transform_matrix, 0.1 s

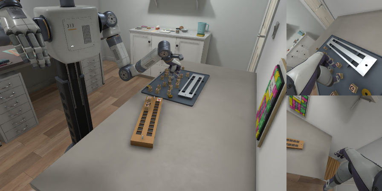R 469 -328 1261, 0 0 -100, 100 0 0, 96, tips 15 -12 123, 21 106 124, 4 106 125, -13 107 122, -28 104 102. L 479 408 963, 0 -1 -100, -3 -100 1, 16, tips 15 -26 125, 15 -69 125, 6 -44 74, -10 -40 66, -22 -39 59. Base. Camera 1046 -487 1434, -59 63 -50, 73 69 1
right matrix: 0.000 1.000 0.000 0.469 1.000 0.000 0.000 -0.328 0.000 0.000 -1.000 1.261; gripper: 0.096; thumb: 0.015 -0.012 0.123; index: 0.021 0.106 0.124; middle: 0.004 0.106 0.125; ring: -0.013 0.107 0.122; little: -0.028 0.104 0.102
left matrix: 1.000 -0.030 0.002 0.479 -0.030 -1.000 -0.005 0.408 0.002 0.005 -1.000 0.963; gripper: 0.016; thumb: 0.015 -0.026 0.125; index: 0.015 -0.069 0.125; middle: 0.006 -0.044 0.074; ring: -0.010 -0.040 0.066; little: -0.022 -0.039 0.059
base: 0.000 0.000 0.000

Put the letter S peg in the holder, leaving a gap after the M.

left matrix: 0.992 0.124 -0.003 0.473 0.124 -0.992 0.001 0.451 -0.003 -0.002 -1.000 0.950; thumb: 0.015 -0.025 0.124; middle: 0.006 -0.043 0.074; ring: -0.010 -0.040 0.065; little: -0.021 -0.039 0.058
